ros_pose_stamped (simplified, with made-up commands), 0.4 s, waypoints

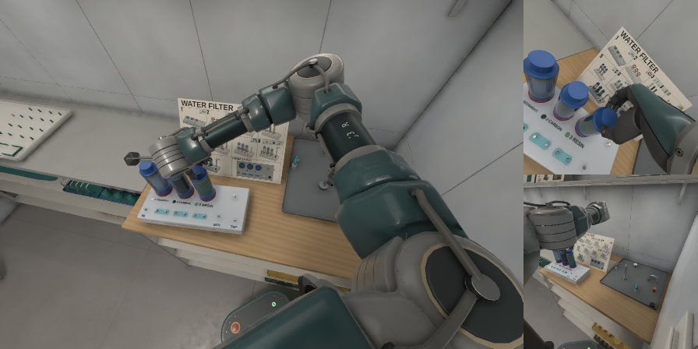R 547 -19 208, 0 1 -100, 91 -42 0, 33, tips 15 22 124, 23 69 125, 6 71 125, -10 41 58, -21 40 52. Base. Head -27 56. Camera 118 -35 738, 50 -25 -83, -45 -89 0
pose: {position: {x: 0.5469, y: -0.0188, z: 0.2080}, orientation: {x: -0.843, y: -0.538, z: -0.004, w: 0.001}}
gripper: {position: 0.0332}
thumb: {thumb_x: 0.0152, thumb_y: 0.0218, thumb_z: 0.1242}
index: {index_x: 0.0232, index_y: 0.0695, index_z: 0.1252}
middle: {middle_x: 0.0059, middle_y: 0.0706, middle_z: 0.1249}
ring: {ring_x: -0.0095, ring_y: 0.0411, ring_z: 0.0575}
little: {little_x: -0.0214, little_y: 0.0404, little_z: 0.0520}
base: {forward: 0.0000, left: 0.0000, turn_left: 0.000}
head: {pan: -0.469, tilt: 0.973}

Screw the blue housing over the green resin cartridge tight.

pose: {position: {x: 0.5468, y: -0.0186, z: 0.2072}, orientation: {x: -0.934, y: -0.356, z: 0.000, w: -0.001}}
gripper: {position: 0.0182}
thumb: {thumb_x: 0.0159, thumb_y: 0.0361, thumb_z: 0.1212}
index: {index_x: 0.0231, index_y: 0.0640, index_z: 0.1237}
middle: {middle_x: 0.0058, middle_y: 0.0643, middle_z: 0.1235}
ring: {ring_x: -0.0105, ring_y: 0.0423, ring_z: 0.0560}
little: {little_x: -0.0213, little_y: 0.0412, little_z: 0.0510}
base: {forward: 0.0000, left: 0.0000, turn_left: -0.001}
head: {pan: -0.468, tilt: 0.972}
